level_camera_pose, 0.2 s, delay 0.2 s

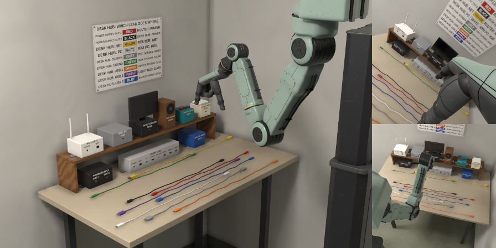R 95 612 2095, 0 100 0, -79 0 62, 81, tips 20 -13 147, 20 121 150, 8 53 90, -13 48 80. Base. Camera 1760, 0 32 95, 100 0 0
R524653774500600500421500562081t500500500i500500500m500500500r500500500 B500500500

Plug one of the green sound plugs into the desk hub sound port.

Ri500504498 B508500517
